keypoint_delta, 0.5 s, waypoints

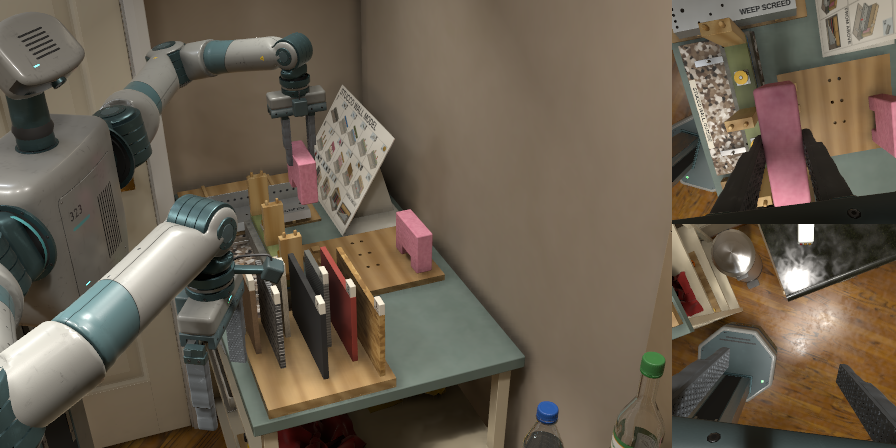R -185 766 869, 0 100 0, -19 0 -98, 128. L -114 840 1744, 1 100 0, 96 -1 28, 41. Base. Camera 1146, -2 51 86, 100 4 0

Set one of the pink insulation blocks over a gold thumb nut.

R500500500 L404499554491500503504499503 B500500500
